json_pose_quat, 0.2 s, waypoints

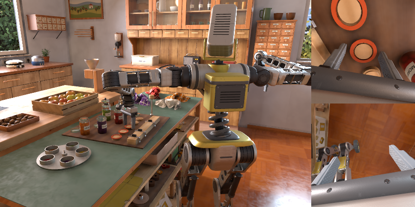R 295 -360 228, 0 0 -100, 0 -100 0, 110. L 258 444 33, 0 0 -100, 82 57 0, 72. Base. Camera -1090 438 555, 95 -11 -28, -11 -99 1
{"right": {"position": [0.295, -0.360, 0.228], "rotation": [0.000, -1.000, 0.000, 0.000], "gripper": 0.110}, "left": {"position": [0.258, 0.444, 0.033], "rotation": [0.000, 0.465, 0.885, 0.001], "gripper": 0.072}, "base": [0.000, 0.000, 0.000]}

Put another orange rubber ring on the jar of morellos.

{"left": {"position": [0.259, 0.444, 0.032], "rotation": [0.001, 0.465, 0.885, 0.002]}}
